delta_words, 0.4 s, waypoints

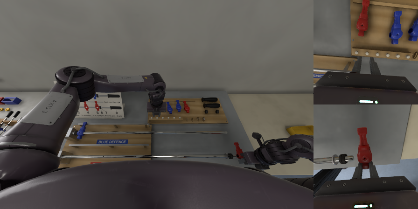R 454 634 65, 0 100 -5, 100 0 1, 19. L -3 630 340, 0 100 0, 100 0 0, 24. Base. Head 0 56. Camera 713, 0 83 56, 100 0 0

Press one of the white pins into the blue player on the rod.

R left 1 tipaway 0 close 8 L right 5 down 17 away 4 tipaway 0 B500500500 E500500
